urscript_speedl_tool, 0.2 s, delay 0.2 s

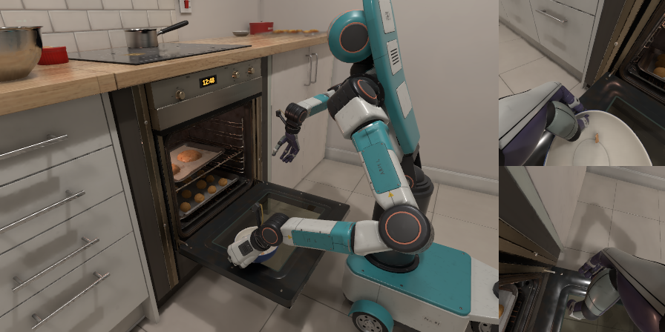R 119 569 1262, -61 77 -16, 59 58 55, 54, tips 15 13 122, 21 82 123, 4 82 123, -13 83 119, -27 84 106. L -51 681 769, -6 73 68, 88 -29 38, 0, tips 15 -44 120, 22 -56 121, 3 -59 123, -12 -53 118, -27 -55 107. Camera 734, -1 44 90, 100 3 0

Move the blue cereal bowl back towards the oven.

speedl(in_tool([0.000, 0.000, 0.000, 0.00, 0.00, 0.00]), a=5) # right
rq_move(105) # right
set_thumb([0.000, 0.000, 0.000]) # right
set_index([0.000, 0.000, 0.000]) # right
set_middle([0.000, 0.000, 0.000]) # right
set_ring([0.000, 0.000, 0.000]) # right
set_little([0.000, 0.000, 0.000]) # right
speedl(in_tool([0.000, 0.000, 0.000, 0.00, 0.00, 0.00]), a=5) # left
rq_move(255) # left
set_thumb([-0.019, 0.088, 0.043]) # left
set_index([0.009, -0.053, 0.018]) # left
set_middle([-0.010, -0.054, 0.026]) # left
set_ring([0.000, -0.016, 0.005]) # left
set_little([0.000, 0.000, 0.000]) # left
